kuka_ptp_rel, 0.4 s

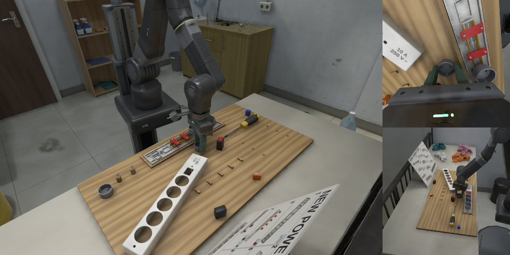R joints -13 39 102 0 39 111, 483 30 36, 0 0 -100, -99 14 0, 40. Torso joints 424. Base. Camera 1012 -306 556, -71 41 -58, 52 86 -3

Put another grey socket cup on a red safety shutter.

PTP_REL {A1 0.04, A2 -0.47, A3 0.03, A4 0.00, A5 0.46, A6 -0.04}
GRIP(29.8)
